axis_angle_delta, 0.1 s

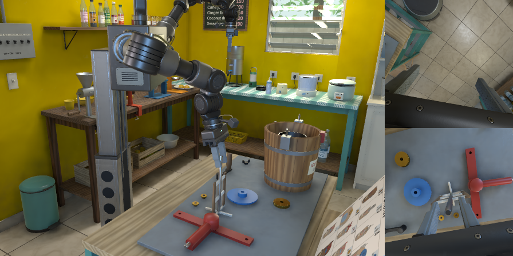R 446 -472 211, 24 -10 -97, -37 -93 0, 38. L 449 474 526, 0 0 -100, 0 100 0, 110. Base. Camera 466 -1469 640, -11 95 -30, 99 12 1

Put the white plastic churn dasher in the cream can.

right position: 0.0 0.0 0.0; gripper: 0.0
left position: 0.0 0.0 0.0
base: 0.0 0.0 0.0
